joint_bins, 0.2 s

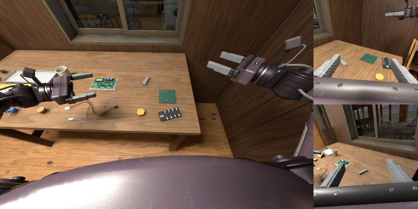R joints -8 41 47 137 -65 10 -101, 453 -252 316, 76 64 -12, 64 -77 -8, 92. L joints -14 61 26 111 -57 45 -133, 453 250 224, 34 -93 -11, -94 -34 -2, 110. Torso joints 646. Camera 124 -5 544, 55 -4 -83, -7 -100 0

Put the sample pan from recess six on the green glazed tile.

128 141 117 135 123 112 143 120 128 128 128 128 128 128 128 255 128
